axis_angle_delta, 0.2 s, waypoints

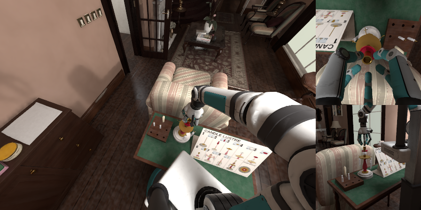R 359 297 1090, 3 -3 -100, 47 88 -1, 42, tips 0 -31 147, 30 -9 147, 15 21 147, -18 25 147, -25 -8 146. Base. Camera -8 237 1705, 41 38 -83, 69 -73 0

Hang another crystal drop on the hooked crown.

position: -0.6 0.5 0.1; rotation: -0.23 -0.16 0.96 9.0; thumb: 0.0 -0.1 0.0; index: 0.0 0.0 -0.1; middle: 0.0 0.0 0.0; ring: 0.0 0.0 -0.1; little: 0.0 0.0 0.0
base: 0.0 0.0 0.0
